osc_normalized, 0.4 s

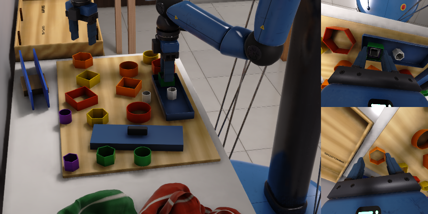R 548 -286 823, 0 0 -100, -74 68 0, 61. L 309 -78 781, 0 0 -100, 0 100 0, 42. Base. Camera 611 1307 1550, -17 -83 -53, -98 19 2

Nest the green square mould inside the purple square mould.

[0.000, 0.000, 0.000, 0.000, 0.000, 0.000, -0.31, 0.001, -0.001, -0.045, 0.000, 0.000, 0.000, -0.22, 0.000, 0.000, 0.000]
